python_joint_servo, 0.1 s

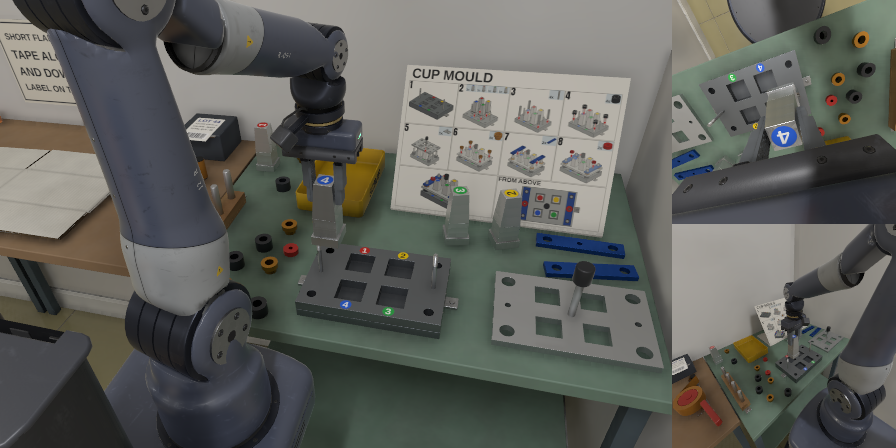R joints 14 6 107 0 67 -13, 358 -73 215, 0 1 -100, 2 100 1, 34. Torso joints 526. Base. Camera -297 -297 681, 76 24 -61, 27 -96 -5
arm.servo_j([0.247, 0.108, 1.862, 0.005, 1.176, -0.227])
arm.gripper.move(0.034)
torso.move(0.526)
base.move(0.000, 0.000, 0.000)

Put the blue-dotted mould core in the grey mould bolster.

arm.servo_j([0.350, 0.139, 1.932, -0.007, 1.077, -0.342])
arm.gripper.move(0.000)
